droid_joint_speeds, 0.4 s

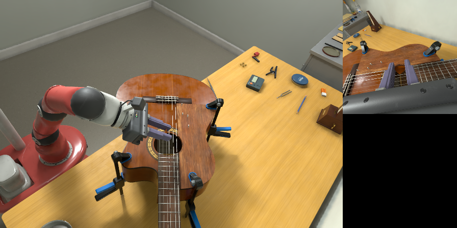R joints 74 26 -24 31 53 78 142, 256 -587 320, 64 -58 -50, -67 -74 0, 24. Torso joints 175. Camera -42 -838 853, 51 41 -76, 70 -71 9

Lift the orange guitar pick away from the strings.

[0.00, 0.00, 0.00, 0.00, 0.00, 0.00, 0.00, 0.87, 0.000]
